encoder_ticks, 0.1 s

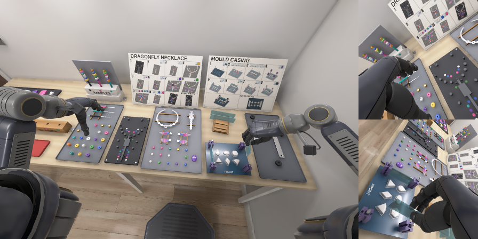R joints 78 69 -90 93 107 -75 -71, 412 -265 136, 3 7 -100, 16 99 7, 0, tips 15 39 124, 24 53 125, 7 54 125, -10 42 56, -22 42 51. L joints 89 54 -62 119 58 -92 9, 403 368 230, 0 0 -100, -100 0 0, 96, tips 15 12 123, 21 -106 124, 4 -106 125, -13 -107 122, -28 -104 102. Torso joints 660. Base. Camera 107 7 663, 60 5 -80, 9 -100 0
2940,2830,1024,3111,3263,1197,1237,0,15,39,124,24,53,125,7,54,125,-10,42,56,-22,42,51,3060,2657,1348,3399,2706,1001,2149,96,15,12,123,21,-106,124,4,-106,125,-13,-107,122,-28,-104,102,660,0,0,2048

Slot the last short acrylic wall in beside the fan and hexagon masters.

2931,2831,1020,3082,3289,1121,1129,0,16,48,121,23,49,124,6,49,123,-10,43,56,-22,42,51,3060,2656,1347,3399,2705,1001,2148,96,15,12,123,21,-106,124,4,-106,125,-13,-107,122,-28,-104,102,660,0,0,2048
